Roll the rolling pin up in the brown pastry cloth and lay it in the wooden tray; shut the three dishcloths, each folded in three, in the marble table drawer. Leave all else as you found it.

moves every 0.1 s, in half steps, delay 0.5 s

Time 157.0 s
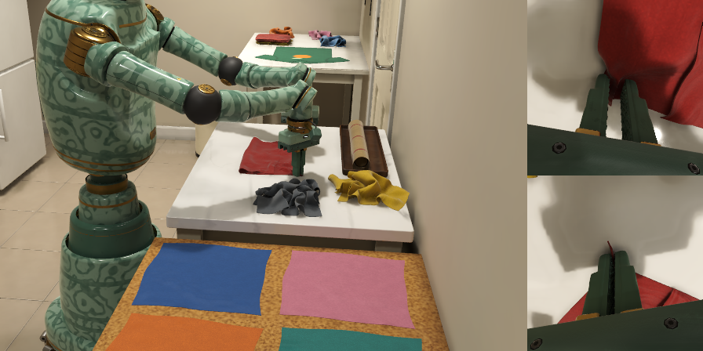C523 R527661631501600500422501437003e466600591 L530661685501600500401501515013e477612735

hold
hold
L498506502
hold
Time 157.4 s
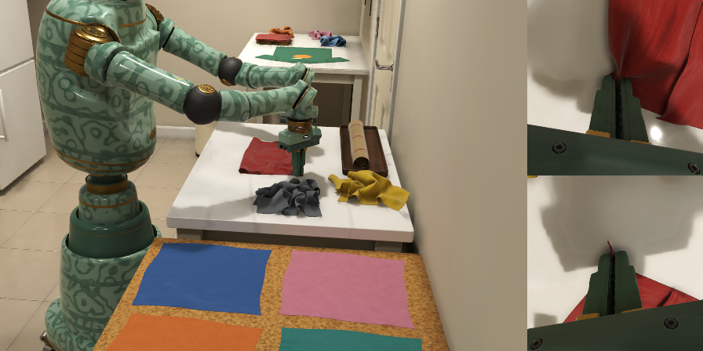C523 R527661630501600500422501437003e466600591 L529661686500600500401500516003e477613735

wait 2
R496496501500500498500 L496500501500500498500
R494486501499500496500 L493492503499500496500
R491476503499500494500 L491480505499500494500
R487470504499500492500 L487472504499500492500
R483470503498500489500 L486474502498500489500
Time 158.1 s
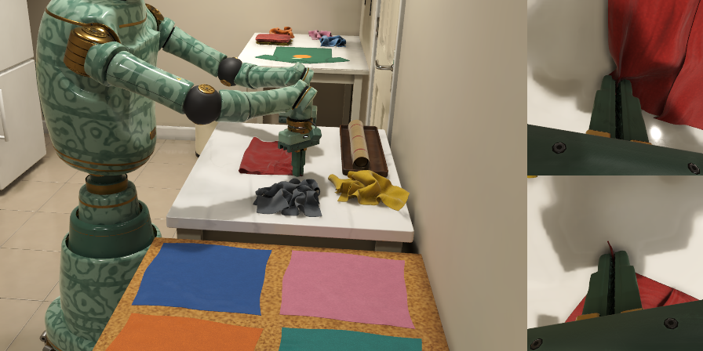C523 R527661631501600500422501437003e466600591 L529661686500600500401500516003e477613736

R483474503498500487500 L485478503498500487500
R481474505498500486500 L481478505498500486500
R477476504499500482500 L479478504497500481500
R475480504498500479500 L477482504497500481500
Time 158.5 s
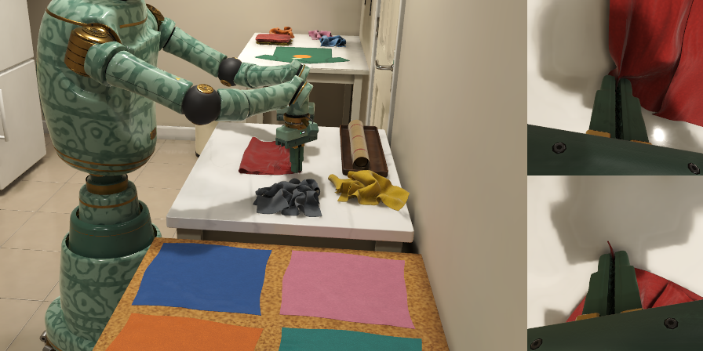C523 R525658631504600500422503437003e465599589 L527658686504600500401504515003e477614739

R473482505497500481500 L475484504499500482500
R472488507499500482500 L475490506500500480500
R472496507500500480500 L475496506498500479500
R471500505498500479500 L473500505498500479500
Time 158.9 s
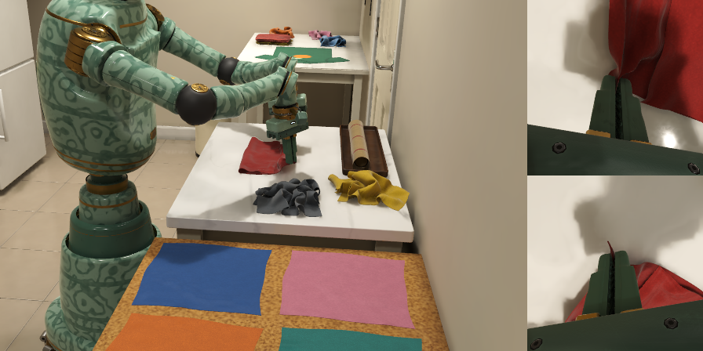C523 R522652632515599498423511437003e463597582 L524653687515599498402515515003e475615745

R471500505496500479500 L473498505498500477500
R471500505498500477500 L473500505498500477500
R470500507498500477500 L472502507500500478500
R472502507498500479500 L475504506500500480500
